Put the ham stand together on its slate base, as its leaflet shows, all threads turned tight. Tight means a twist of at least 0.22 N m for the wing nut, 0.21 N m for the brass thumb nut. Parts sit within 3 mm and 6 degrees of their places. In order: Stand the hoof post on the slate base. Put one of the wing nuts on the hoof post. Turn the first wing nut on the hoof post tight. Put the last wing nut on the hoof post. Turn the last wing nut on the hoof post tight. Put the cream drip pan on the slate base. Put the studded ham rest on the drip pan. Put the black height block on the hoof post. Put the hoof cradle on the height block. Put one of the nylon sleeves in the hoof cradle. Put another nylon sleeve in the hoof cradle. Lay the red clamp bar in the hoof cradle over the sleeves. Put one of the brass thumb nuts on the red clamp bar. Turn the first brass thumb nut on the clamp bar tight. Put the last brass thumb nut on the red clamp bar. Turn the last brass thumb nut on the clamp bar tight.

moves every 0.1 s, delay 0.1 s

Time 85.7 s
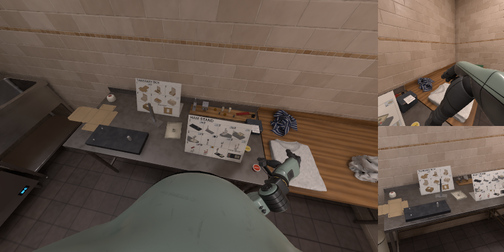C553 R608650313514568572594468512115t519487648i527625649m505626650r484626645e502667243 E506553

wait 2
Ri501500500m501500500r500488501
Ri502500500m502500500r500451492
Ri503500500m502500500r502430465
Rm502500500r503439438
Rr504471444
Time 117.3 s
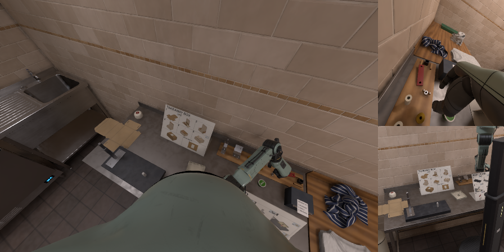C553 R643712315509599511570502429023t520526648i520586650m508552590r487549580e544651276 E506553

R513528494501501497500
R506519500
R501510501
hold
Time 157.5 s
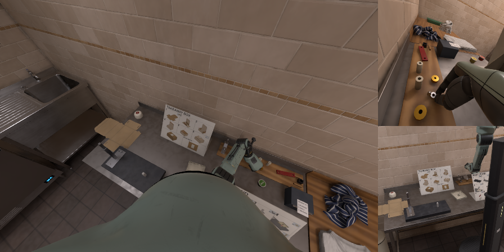C553 R621733332524596514553499415000t519543649i523561650m508552582r487549573e536651285 E506553

Rm500500496r500501497
hold
Rm500501497r500501497
hold
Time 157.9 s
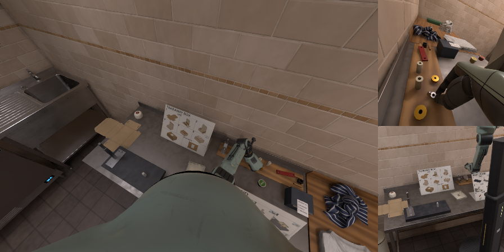C553 R621733332524596514553499415000t519543649i523561650m508552577r487550570e536651285 E506553

hold
R500499500m500501499r500501499
hold
hold
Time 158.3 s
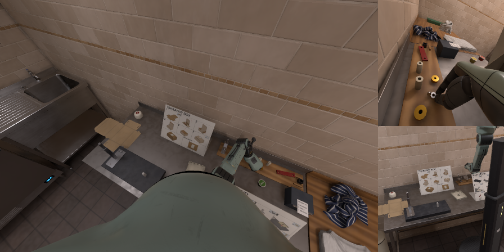C553 R621733332524596514553499415000t519543649i523561650m508554576r487551568e536651285 E506553

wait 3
R500490500
R499479501
R494469504500500501500
R489463509499499503500t503512496
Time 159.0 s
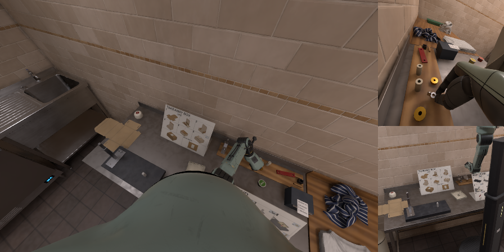C553 R620728332524596514553500415000t519543649i523561650m508554575r487551567e534652284 E506553

R480462516497497506500
R472464523496496508500
R467468527496494509500
R462474527497493509500
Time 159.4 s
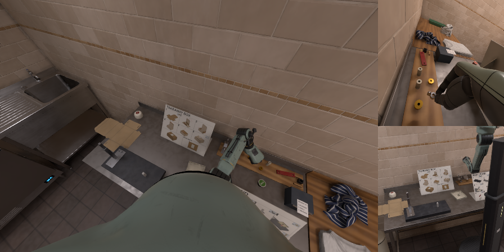C553 R612712339516598512556501417000t519543649i523561650m508554575r487551567e532652285 E506553

R458479526498492507500
R455482524498490506500
R451488521499489505500
R449493517501489503500
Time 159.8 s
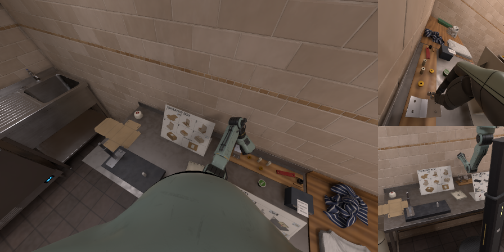C553 R594702350504599510566504425000t519543649i523561650m508554575r487551567e526652289 E506553

R447497513502488501500
R446498509503486500500
R445500505504486499500
R445501502505486498500
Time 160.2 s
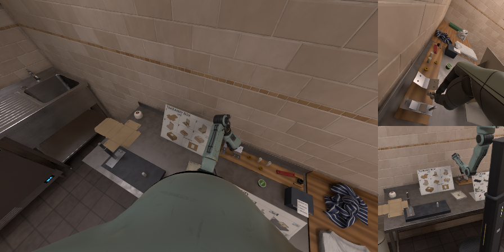C553 R571700356501599513579507439000t519543649i523561650m508554575r487551567e515657284 E506553

R445500500505485497500
R445499498505485497500
R446498497506485498500
R446496497506485498500
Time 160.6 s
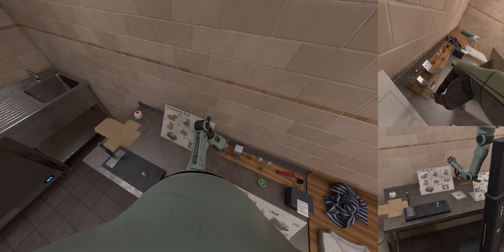C553 R546699357502598520591506458000t519543649i523561650m508554575r487551567e505663271 E506553

R446494497505486498500t504512496i501491497
R446494497504486499500
R446494498503486500500
R447493499503487500500
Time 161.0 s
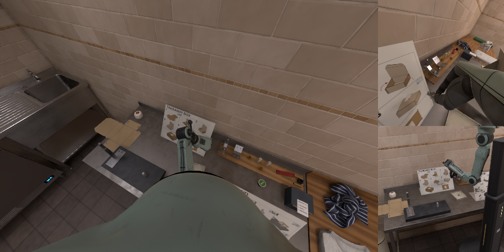C553 R522697356501596528598505479000t520543648i523561650m508554575r487551567e499665260 E506553

R447493498502487500500
R447493498502487500500
R446493498502487500500
R446493497501487501500
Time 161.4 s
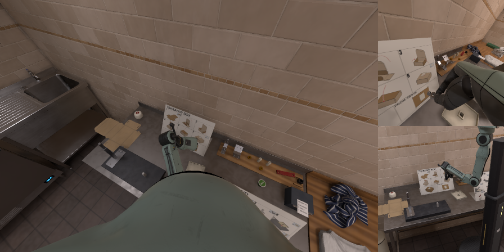C553 R499693355497595531600504499000t520543648i523561650m508554575r487551567e497666256 E506553

R447493497500488501500
R447492497500488501500
R446492496501488501500
R447492495501488501500
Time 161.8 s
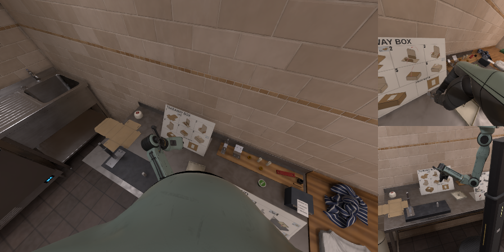C553 R475690353491594532598503517000t520543648i523561650m508554575r487551567e493665257 E506553

R447491494501488501500
R447490494501489501500
R447490494500489500500
R447490494500489500500
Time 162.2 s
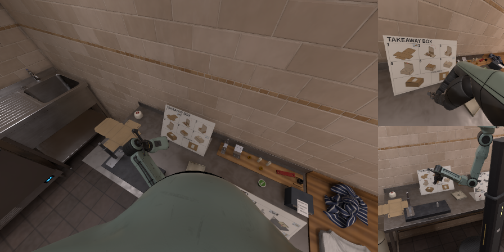C553 R452686351486594532594503534000t520543648i523561650m508554575r487551567e486664259 E506553

R447489493500489501500
R447489493500489501500
R447489493500489501500
R448488493500490501500
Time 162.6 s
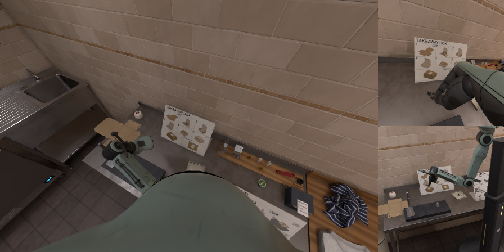C553 R428681348482594529587502549000t520543648i523561650m508554575r487551567e476662263 E506553

R448488492499491501500
R448488492499491500500
R448487491499490500500
R448485491498490500500
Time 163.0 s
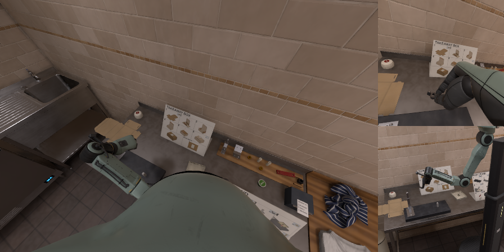C553 R405676344478594526580502561000t520543648i523561650m508554575r487551567e463656266 E506553

R450485490498491500500
R451484489498492500500
R451483488498492500500
R452481487497492499500
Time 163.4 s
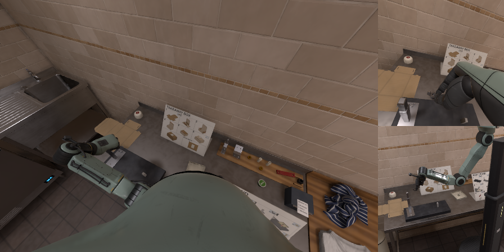C553 R382670339476595520571503571000t520543648i523561650m508554575r487551567e449648268 E506553

R455481486497492499500
R461484487498493500500
R475494491499496500500
R488502496499498500500
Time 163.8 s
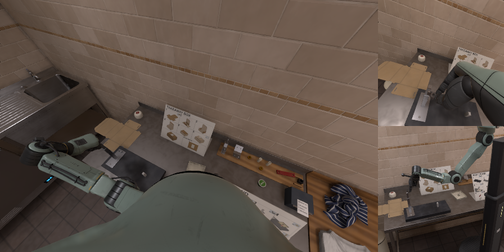C553 R362662333476596514562504578000t520543648i523561650m508554575r487551567e435637269 E506553

R497504499
hold
hold
hold
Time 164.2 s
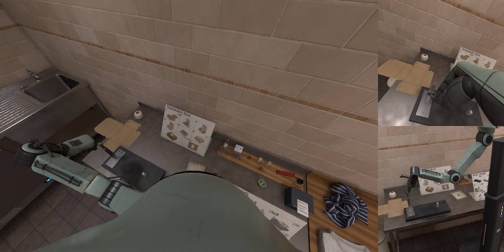C553 R359663332476596513561505579000t520543648i523561650m508554575r487551567e433636269 E506553

hold
R500502500
R500507500e500507500
R500513500e500514500
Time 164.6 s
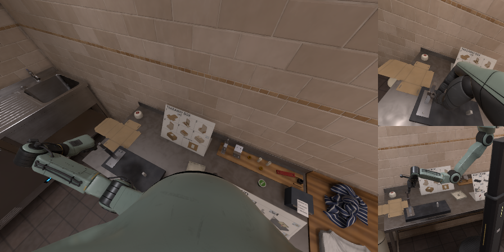C553 R359664332476596513561505579000t520543648i523561650m508554575r487551567e433636269 E506553

R500517500e500519500
R500520500e500521500
R500525500e501523500
R501526500e501523500
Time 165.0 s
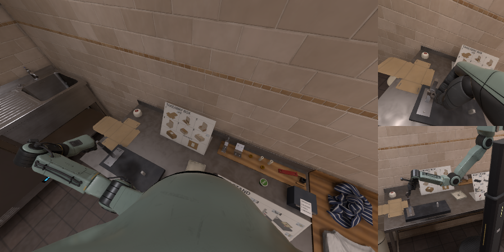C553 R359664332476596513561505579000t520543648i523561650m508554575r487551567e433636269 E506553

R501524500e501522500
R500521500e501521500
R500520500e500520500
R500519500e500520500
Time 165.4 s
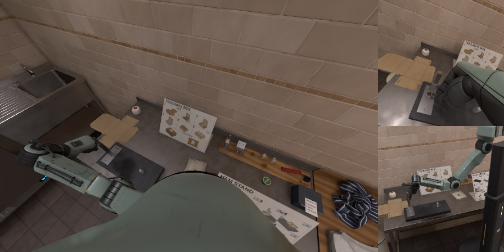C553 R359665332476596513561505579000t520543648i523561650m508554575r487551567e433636269 E506553

R500520500e500520500
R501519500e500520500
R501519500e500520500
R500519500e500520500
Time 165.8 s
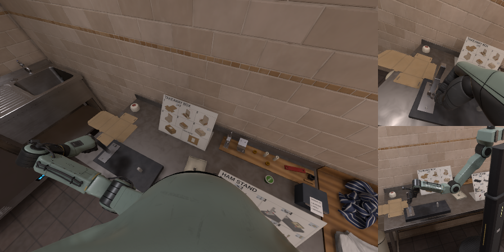C553 R359665332476596513561505579000t520543648i523561650m508554575r487551567e433636269 E506553

R500520500e500520500
R500520500e500520500
R500520500e500520500
R500519499e500520500
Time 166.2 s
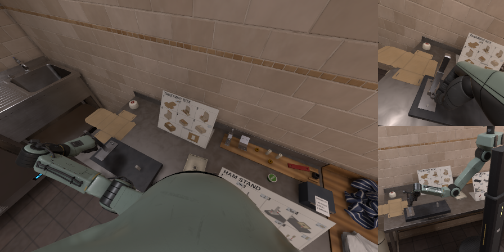C553 R359665332476596513561505579000t520543648i523561650m508554575r487551567e433636269 E506553

R501519499e500520500
R501519500e500520500
R500520500e500520500
R500519500e500520500
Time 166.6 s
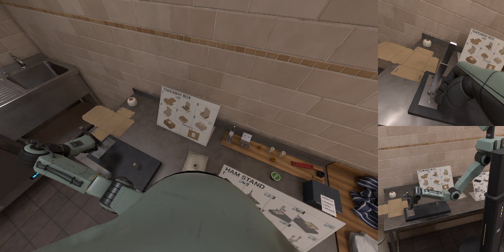C553 R359665332476596513561505579000t520543648i523561650m508554575r487551567e433636269 E506553

R500518500e500520500
R500515500e499519501
R500510500e499514501
R500504500e499507500
